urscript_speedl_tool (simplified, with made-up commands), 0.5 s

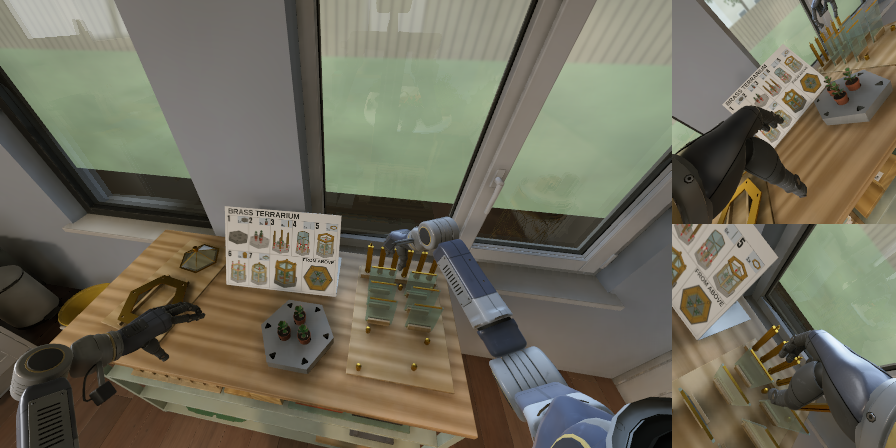R 185 593 519, 0 100 0, -27 0 96, 52, tips 15 13 124, 24 80 125, 6 80 125, -10 40 66, -21 39 59. L -389 628 294, 19 94 28, -54 34 -77, 96, tips 15 12 123, 21 -106 124, 4 -106 125, -13 -107 122, -28 -104 102. Base. Camera 802, 0 65 76, 100 0 0

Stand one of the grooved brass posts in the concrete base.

right: speedl(in_tool([-0.232, 0.020, -0.019, 0.00, -0.01, 0.57]), a=5)
right: rq_move(118)
right: set_thumb([0.000, 0.000, 0.000])
right: set_index([0.000, 0.000, 0.000])
right: set_middle([0.000, 0.000, 0.000])
right: set_ring([0.000, 0.000, 0.000])
right: set_little([0.000, 0.000, 0.000])
left: speedl(in_tool([0.000, -0.001, 0.000, 0.00, 0.00, 0.00]), a=5)
left: rq_move(0)
left: set_thumb([0.000, 0.000, 0.000])
left: set_index([0.000, 0.000, 0.000])
left: set_middle([0.000, 0.000, 0.000])
left: set_ring([0.000, 0.000, 0.000])
left: set_little([0.000, 0.000, 0.000])
set_base([0.000, 0.000, 0.000])
